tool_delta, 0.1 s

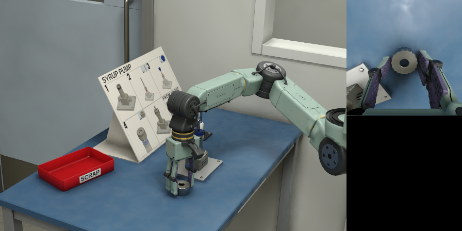R 42 824 1475, 0 100 -1, -82 -1 -57, 55. Camera 852, 1 38 92, 100 -2 0

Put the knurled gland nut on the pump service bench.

R500500500500500500507
